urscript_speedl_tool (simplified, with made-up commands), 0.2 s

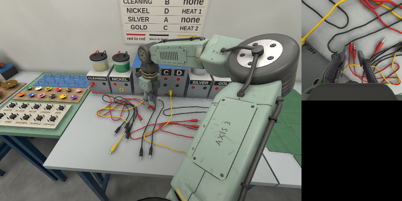R -3 460 509, 1 100 -1, -68 0 -73, 34. Base. Camera 1300, 0 66 75, 100 0 0

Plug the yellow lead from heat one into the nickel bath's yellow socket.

speedl(in_tool([-0.002, -0.001, 0.002, 0.02, -0.01, -0.01]), a=5)
rq_move(182)
set_base([0.000, 0.000, 0.00])
